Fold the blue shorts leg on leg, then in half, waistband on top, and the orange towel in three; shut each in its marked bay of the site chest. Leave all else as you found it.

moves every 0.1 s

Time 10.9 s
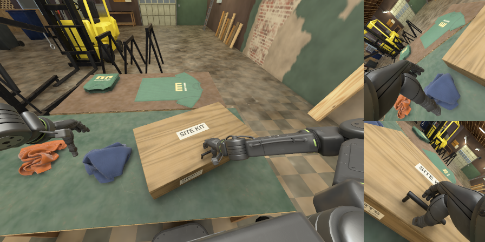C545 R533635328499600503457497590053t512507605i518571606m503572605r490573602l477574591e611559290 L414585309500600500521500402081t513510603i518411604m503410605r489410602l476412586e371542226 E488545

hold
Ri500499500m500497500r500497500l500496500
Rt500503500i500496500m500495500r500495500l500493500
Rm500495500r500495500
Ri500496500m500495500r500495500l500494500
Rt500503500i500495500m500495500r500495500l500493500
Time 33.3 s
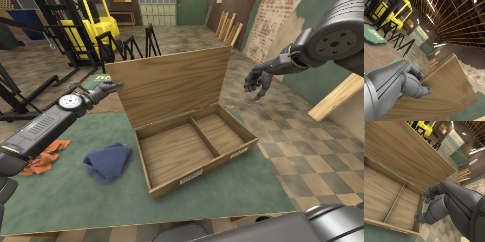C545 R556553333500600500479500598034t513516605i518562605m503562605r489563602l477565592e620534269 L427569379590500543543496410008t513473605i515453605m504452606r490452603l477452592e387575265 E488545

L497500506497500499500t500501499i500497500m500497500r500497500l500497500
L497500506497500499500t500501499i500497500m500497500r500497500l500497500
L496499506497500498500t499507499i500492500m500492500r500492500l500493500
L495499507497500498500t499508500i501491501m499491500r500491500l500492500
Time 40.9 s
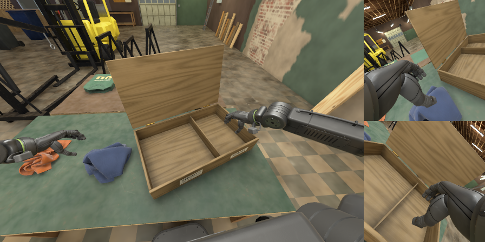C545 R559608347492599512448486584052t513507605i518572605m503572605r489572602l477575592e623555267 L398602315534592517495520402053t513493604i517428605m503428605r490428602l477426592e371555212 E488545

R501506500502496500500 L501513493502506517500
R501505500502496501500 L501514494501506517500
R501504500502495501500 L502514495501506517500
R501504500502496501500 L501514497501505516500
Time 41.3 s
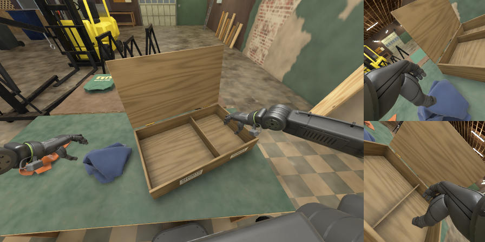C545 R559610347491599514443483581052t513507605i518572605m503572605r489572602l477575592e623556267 L397607313516597516484519403053t513493604i517428605m503428605r490428602l477426592e371555212 E488545

R500503500501496501500 L501512498501505514500
L501509498501504511500
R500500499500498500500 L501505498
L501502498501501503500
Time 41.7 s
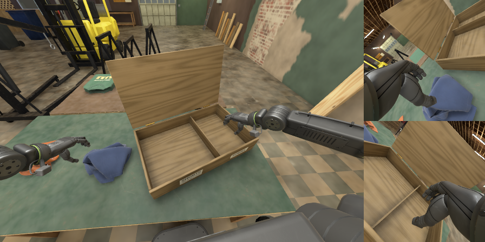C545 R559611347490598514441483579052t513507605i518572605m503572605r489572602l477575592e623556267 L397611313505598517478517404053t513493604i517428605m503428605r490428602l477426592e371556213 E488545

hold
hold
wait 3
L500500500
hold
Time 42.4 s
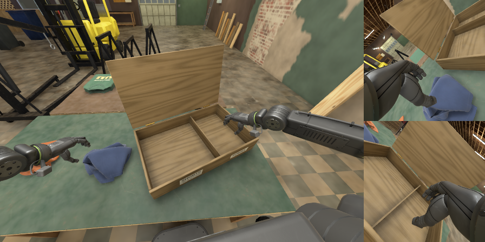C545 R559611347490599514441483579052t513507605i518572605m503572605r489572602l477575592e623556267 L397611313504598517477518404053t513493604i517428605m503428605r490428602l477426592e371556213 E488545

hold
L500500499
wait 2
B500501500
B501507499
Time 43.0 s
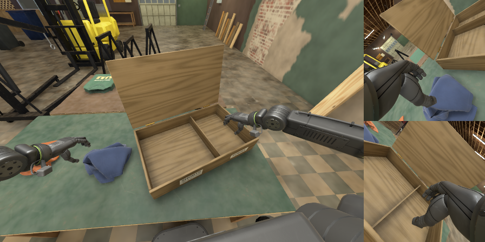C545 R559611347490599514441483579052t513507605i518572605m503572605r489572602l477575592e623556267 L397611313504598517477518404053t513493604i517428605m503428605r490428602l477426592e370556213 E488545

B501515497
B502523495
B502531494
B502539493
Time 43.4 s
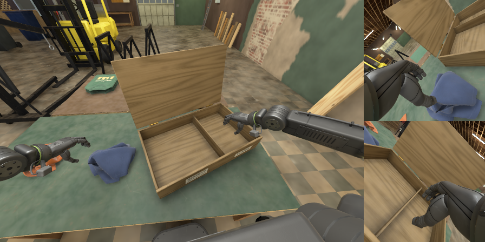C545 R558611347490598514441483579052t513507605i518572605m503572605r489572602l477575592e624556267 L397611313504598517477518404053t513493604i517428605m503428605r490428602l477426592e372556213 E488545

B502545491
B503551490
B504556489
B504561488
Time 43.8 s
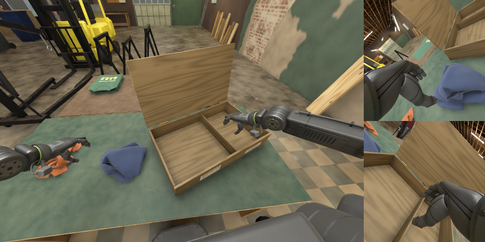C545 R558611347490598514441483579052t513507605i518572605m503572605r489572602l477575592e626556268 L397611313504598517477518404053t513493604i517428605m503428605r490428602l477426592e373556213 E488545

B504564487
B504567487
B505569487
B505570487
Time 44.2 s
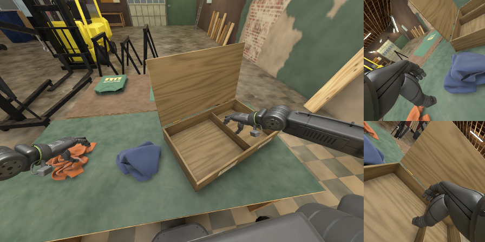C545 R559611347490598514441483579052t513507605i518572605m503572605r489572602l477575592e627556268 L397611313504598517477518404053t513493604i517428605m503428605r490428602l477426592e374556213 E488545

B505570487
B505569487
B504567487
B504563487
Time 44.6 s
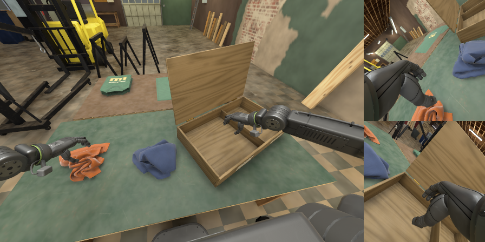C545 R559611347490599514441483579052t513507605i518572605m503572605r489572602l477575592e627556268 L397611313505598517478518404053t513493604i517428605m503428605r490428602l477426592e374556213 E488545

B504559488
B504555489
B503550490
B503543492
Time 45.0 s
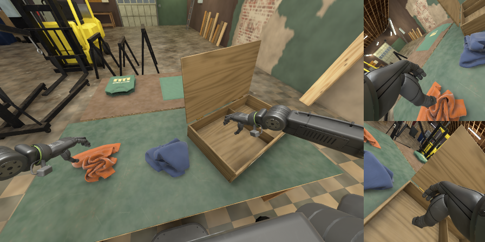C545 R559611347490599514441483579052t513507605i518572605m503572605r489572602l477575592e626556267 L398611313505598517478518404053t513493604i517428605m503428605r490428602l477426592e374556213 E488545

B502536493
B501529494
B501522496
B501514498
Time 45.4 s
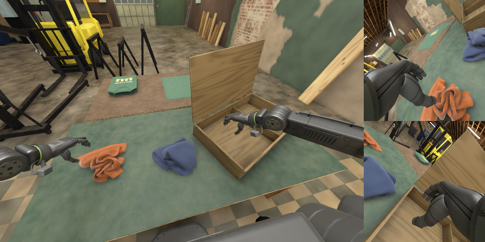C545 R559611347490599514441483579052t513507605i518572605m503572605r489572602l477575592e625556267 L398611313505598517477518404053t513493604i517428605m503428605r490428602l477426592e372556213 E488545

hold
hold
hold
hold
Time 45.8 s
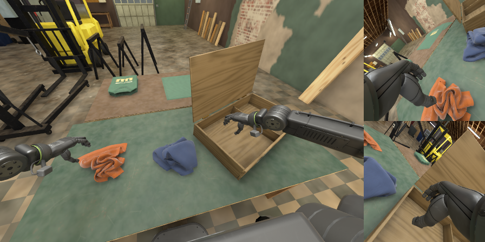C545 R559611347490599514441483579052t513507605i518572605m503572605r489572602l477575592e623556266 L397611313504598517477518404053t513493604i517428605m503428605r490428602l477426592e370556213 E488545

hold
hold
hold
hold
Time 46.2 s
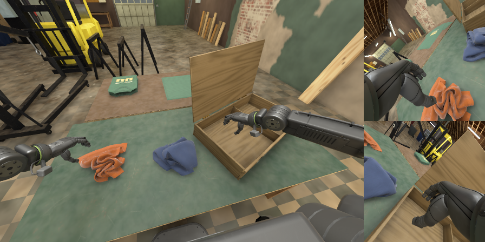C545 R559611347490599514441483579052t513507605i518572605m503572605r489572602l477575592e624556267 L397611313504598517478518404053t513493604i517428605m503428605r490428602l477426592e371556213 E488545

hold
E501502
E515515
E536533
